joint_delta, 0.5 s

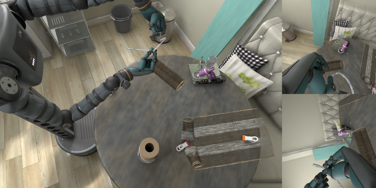R joints 15 6 -15 101 18 -20 132, 584 -55 1065, 59 63 50, 78 -27 -57, 0, tips 15 39 125, 26 49 126, 6 50 125, -10 43 56, -22 42 51. L joints 84 8 -51 50 57 -82 87, 635 6 1080, 2 -70 -72, -72 -51 47, 10, tips 18 -29 107, 18 -64 108, 7 -44 74, -10 -41 65, -22 -40 59. Torso joints 749. Camera 413 -503 1595, 12 44 -89, 97 -26 0

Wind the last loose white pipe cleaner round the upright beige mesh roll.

R500422624508442439556500t501517494i496491497m499494497r500500500l500500500 L582408385558414339526501t500500501i500500500m500500500r500501501l501501501
